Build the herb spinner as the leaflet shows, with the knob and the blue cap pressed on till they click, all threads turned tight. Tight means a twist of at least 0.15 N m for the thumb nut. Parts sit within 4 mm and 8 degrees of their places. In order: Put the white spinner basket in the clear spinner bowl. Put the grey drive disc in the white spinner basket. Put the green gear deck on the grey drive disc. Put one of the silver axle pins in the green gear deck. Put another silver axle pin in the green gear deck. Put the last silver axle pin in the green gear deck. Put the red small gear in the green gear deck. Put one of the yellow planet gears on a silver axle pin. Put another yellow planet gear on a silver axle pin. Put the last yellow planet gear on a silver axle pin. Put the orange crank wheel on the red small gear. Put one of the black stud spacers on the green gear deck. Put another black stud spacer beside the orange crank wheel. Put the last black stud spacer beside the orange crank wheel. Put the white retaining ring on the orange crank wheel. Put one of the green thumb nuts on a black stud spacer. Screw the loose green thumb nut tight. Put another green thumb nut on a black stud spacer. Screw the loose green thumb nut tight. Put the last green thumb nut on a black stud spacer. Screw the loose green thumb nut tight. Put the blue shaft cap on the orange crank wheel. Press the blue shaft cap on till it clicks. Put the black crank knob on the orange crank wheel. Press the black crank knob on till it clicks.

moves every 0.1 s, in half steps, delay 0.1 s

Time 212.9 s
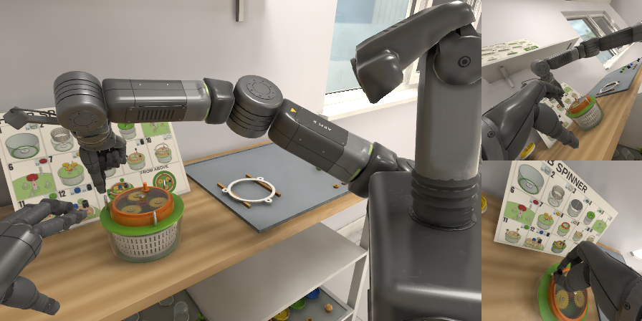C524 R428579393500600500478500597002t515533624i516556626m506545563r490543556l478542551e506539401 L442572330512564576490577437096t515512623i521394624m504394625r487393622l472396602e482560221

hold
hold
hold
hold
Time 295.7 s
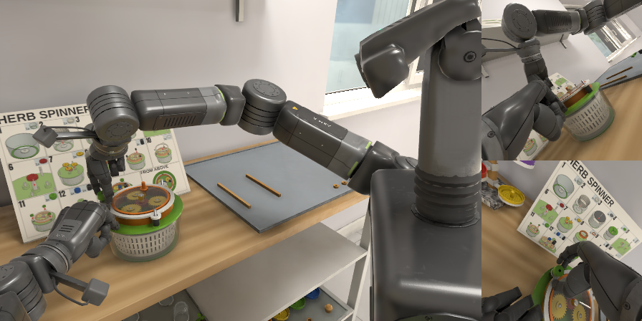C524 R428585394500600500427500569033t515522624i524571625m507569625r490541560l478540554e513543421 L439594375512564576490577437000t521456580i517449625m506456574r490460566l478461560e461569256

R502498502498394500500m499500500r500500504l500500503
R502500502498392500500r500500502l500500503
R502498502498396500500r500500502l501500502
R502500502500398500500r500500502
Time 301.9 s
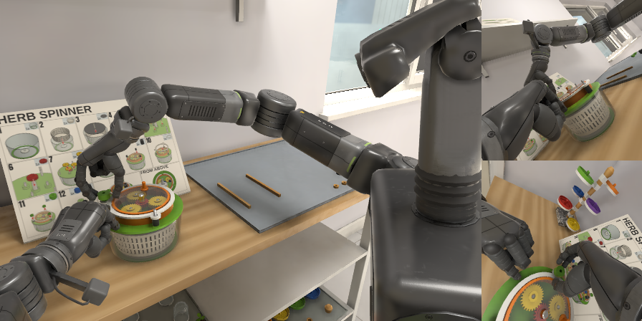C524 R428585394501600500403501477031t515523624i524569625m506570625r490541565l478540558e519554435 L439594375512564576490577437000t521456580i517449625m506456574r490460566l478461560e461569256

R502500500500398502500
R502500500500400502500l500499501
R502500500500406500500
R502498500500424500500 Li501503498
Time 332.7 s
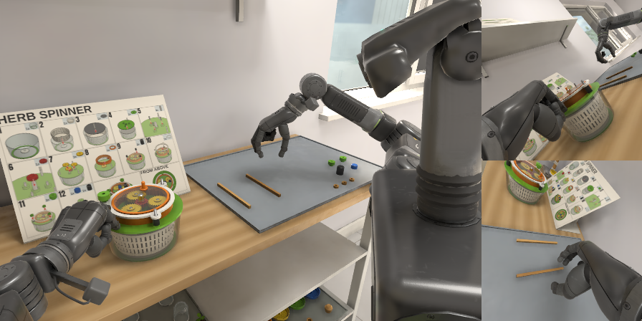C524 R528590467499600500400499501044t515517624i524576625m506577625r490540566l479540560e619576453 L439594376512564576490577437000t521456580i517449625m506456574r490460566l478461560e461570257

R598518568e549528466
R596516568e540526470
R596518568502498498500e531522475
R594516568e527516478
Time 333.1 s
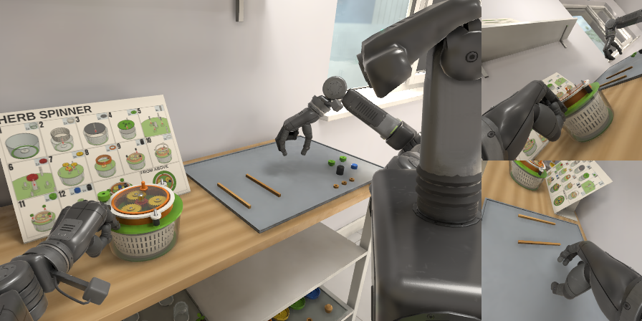C524 R548593481499600500400499500044t515517624i524576625m506577625r490540566l479540560e628582447 L439594376512564576489577437000t521456580i517450625m506456574r490460566l478461560e461569257

R594518568e520512483
R594518568e514508488 L502508498
R594516568500498500500e509502493
R593518566e502498500
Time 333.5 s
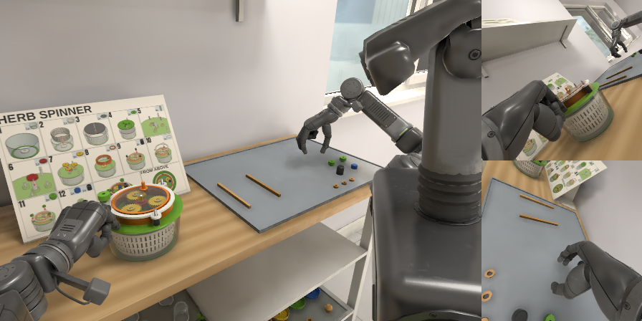C524 R567598496499600500400499499044t515517624i524576625m506577625r490540566l479540560e631584444 L439594376512564576490577437000t521456580i517449625m506456574r490460566l478461560e462569256

R585518562e498496502 L500508500
R564520547e496498503 L500508500
R539520528
R518520513
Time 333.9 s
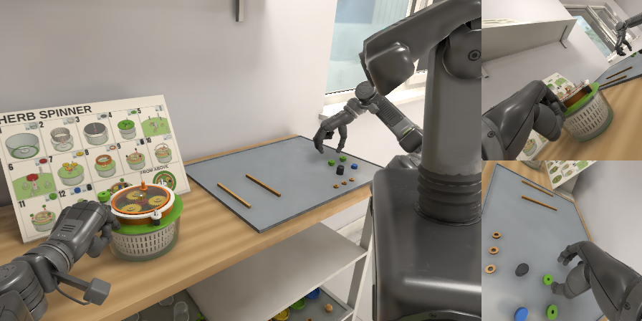C524 R581602505499600499400499498044t515517624i524576625m506577625r490540566l479539560e631583444 L439594376512564576489577437000t521456580i517449625m506456574r490460566l478461560e462569256

R507520505
R502518502
R500516498
R498510498
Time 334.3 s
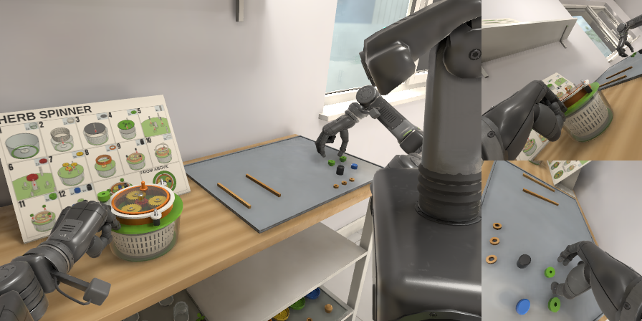C524 R582606506500600500400500498044t515517624i524576625m506577625r490540566l479540560e631584443 L439594376512564576489577437000t521456580i517449625m506456574r490460566l478461560e462569256

hold
hold
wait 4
R497496496
R495496497
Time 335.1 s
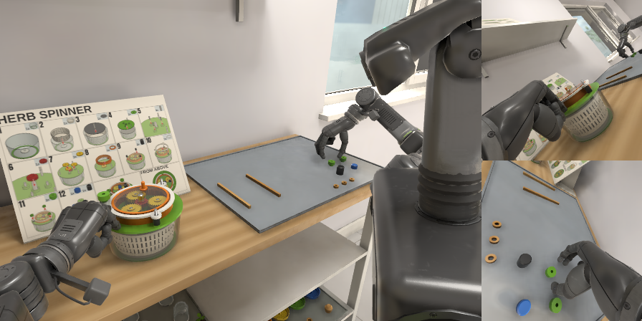C524 R582607506500600500400500498044t515517624i524576625m506577625r490540566l479540560e632584443 L439594376512564576489577437000t521456580i517449625m506456574r490460566l478461560e462569256

Li500501499
Li500501499
hold
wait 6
R501504492t500505500i500495500m500496500
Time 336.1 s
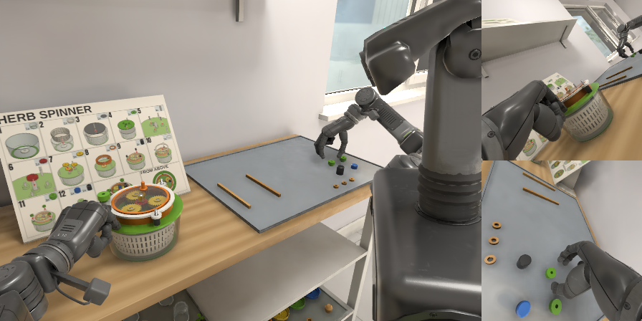C524 R581607506500600500400500498044t515517624i524576625m506577625r490540566l479540560e632584443 L439594376512564576489577437000t521456580i517449625m506456574r490460566l478461560e462569256

R502510488m500495500
R502518486t500505500i500495500m500495500
R502520488t500504500i500495500m500495500
R500518490t500504500i500495500m500495500 Li500501499
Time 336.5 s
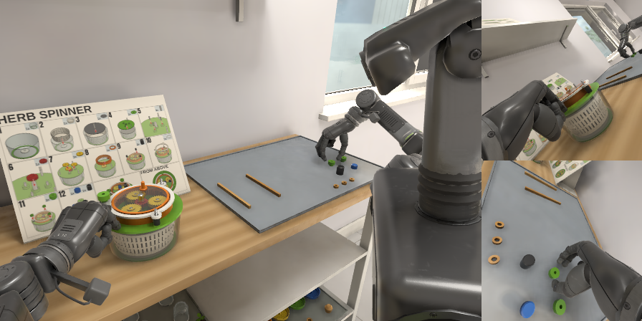C524 R582609505500600500400500498035t515522624i524571625m506572625r490540566l479540560e633585442 L439594376512564576489577437000t521456580i517449625m506456574r490460566l478461560e462569256

R501514494t500504500i500495500m500495500 Li500501499
Rt500505500i500495500m500495500 Li500501499
Rt500505500i500495500m500495500 Li500501499
Rt500505500i500494500m500495500 Li500501499
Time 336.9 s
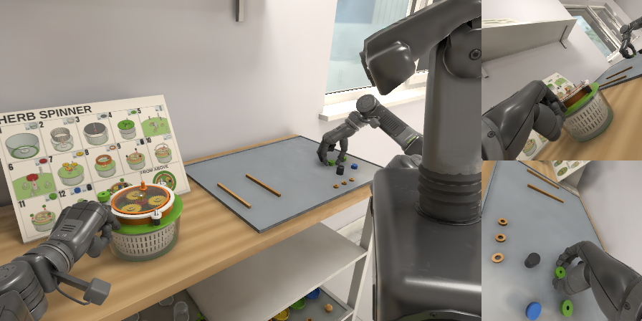C524 R582612503500600500400500498024t515526625i524565626m506566625r490540566l479540560e634587440 L439594376512564576489577437000t521456580i517449625m506456574r490460566l478461560e462569256

Rt501500500i500496500m500495500 Li500501499
Rt501504499i500498499m500499499 Li500501499
R498496498t501512497i499496498m500497498r500501498l500500498 Li500501499
R498484498t501519494i499493497m500495497r500500497 Li500501499
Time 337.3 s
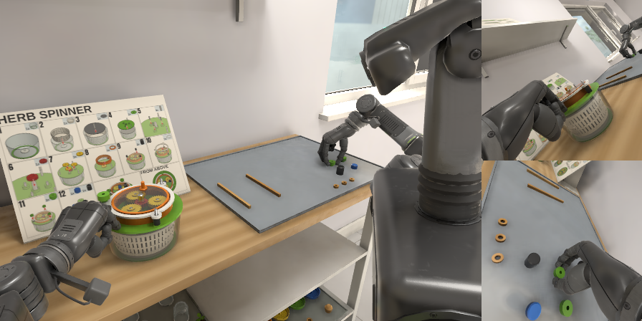C524 R582612503499600500400499498019t515528625i524561626m506562625r490540566l479540560e634587440 L439594376512564576489577437000t521456580i517449625m506456574r490460566l478461560e462569256

R498470498t501518494i498492497m500493497r500500497l500500497 Li500501499
R493458495500498500500t501517495i498490497m499492497r500500497 Li500501499
R486454490500496498500r500500497l501501498
R477460481500492498500r500500497l501501498
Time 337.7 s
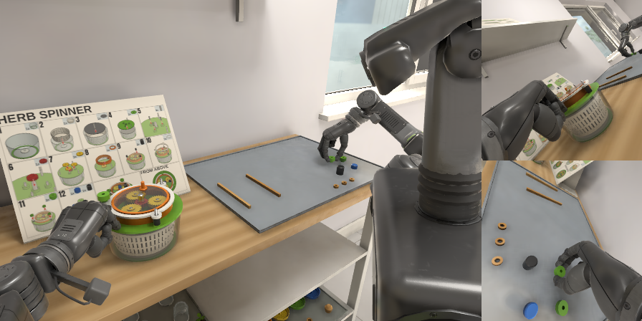C524 R582607503499600500400499498016t515531624i524562625m506562625r490540562l479540557e634585441 L439594376512564576489577437000t521456580i517449625m506456574r490460566l478461560e462569256

R465468473500488500500r500500497l500501498
R441472457500482500500e485504510
R420476442500476500500r500501497l500500498
R409478433500472500500
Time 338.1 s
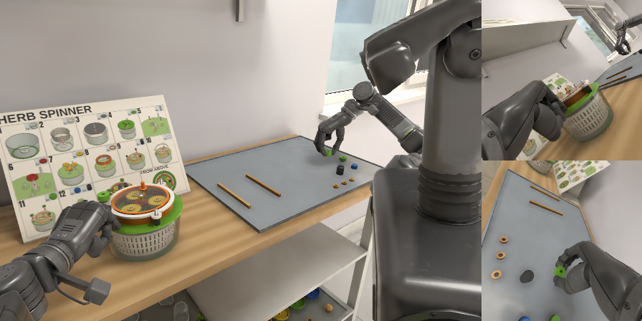C524 R572600497500600500401500488016t515530624i524561625m505562625r490540559l479541554e631584444 L439594376512564576489577437000t521456580i517449625m506456574r490460566l478461560e461570256

R408478431500470500500l500501498
R408480431500470500500
R408480431498472500500r499501499l500501499
R406478432498472502500
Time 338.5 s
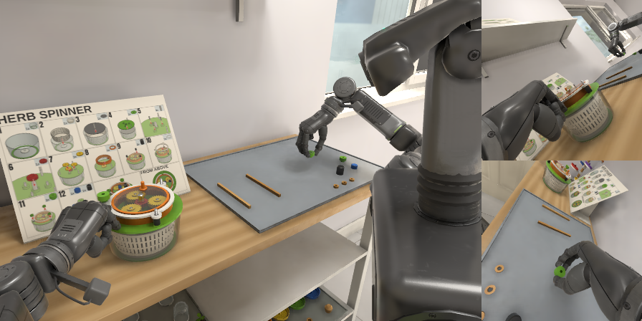C524 R554596483500600500405500468016t515530624i524561625m505562625r490541557l478542552e625580449 L439594376512564576489577437000t521456580i517449625m506456574r490460566l478461560e461569256

R408478431500472502500
R408478431500470500500
R408480431500470500500
R408478431498472500500
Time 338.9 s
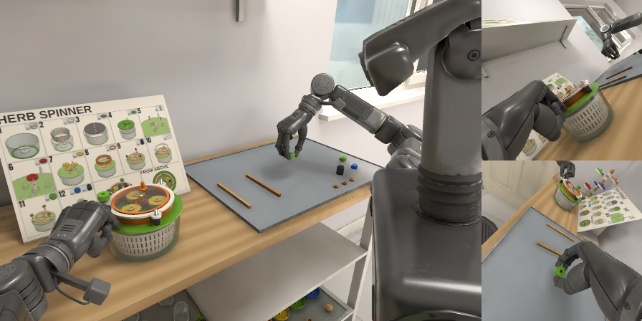C524 R538593471500600500413500452016t515530624i524561625m505562625r490542556l478542551e618576454 L439594376512564576489577437000t521456580i517449625m506456574r490460566l478461560e461569256

R410478431500472502500 Li500501499
R408478431500472502500
R408478431500472502500
R408478431500472500500e408462520
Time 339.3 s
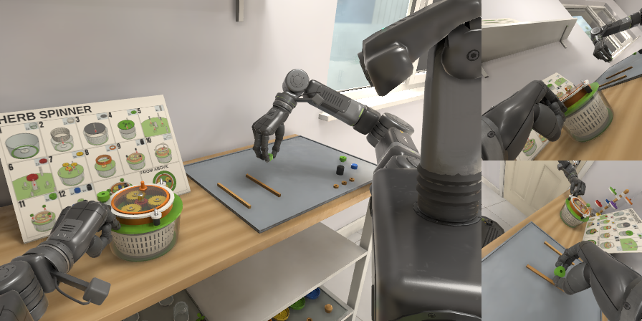C524 R517588456500600500426500433016t515530624i524561625m505562625r490542556l478542551e599568461 L439594376512564576489577437000t521456580i517449625m506456574r490460566l478461560e461569256

R410478431500472500500e407458513 L500506500e499500504
R410478431500470500500e402458507 Li500501499e500502500
R411478433500472502500e399462500
R411478433498472502500e396466494 Li500500499
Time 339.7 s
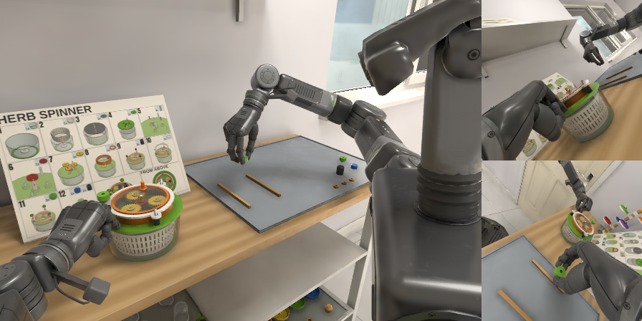C524 R498584443501600500441501419016t515530624i524561625m505562625r490542556l478542551e579560463 L439594376512564576490577437000t521456580i517450625m506456574r490460566l478461560e461569257

R410478431500472502500t500516495r500501500e390466485
R410480431500472500500e389470477
R410480431500472500500e386472467
R410482431500470500500e388476457
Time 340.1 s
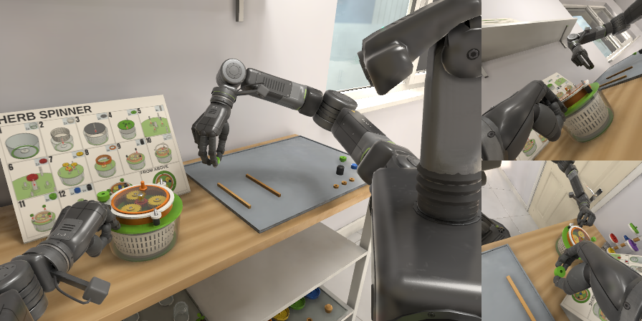C524 R479580430501600500458500409016t514530624i524561625m505562625r490543556l478542551e556553459 L439594376512564576490577437000t521456580i517450625m506456574r490460566l478461560e461569257

R410484431500470502500e384482447
R410488431500472502500e385484437
R417494436500474502500e392490432
R440500453500482500500e420494444
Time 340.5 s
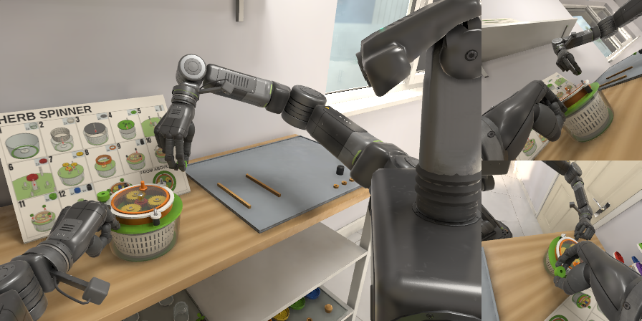C524 R461578416500600500477500403016t514530624i524561625m505562625r490543556l478542551e534550447 L439594376512564576490577437000t521456580i517449625m506456574r490460566l478461560e461569257

R465504471500488500500
R488506490
R497506496500498502500
R500504500
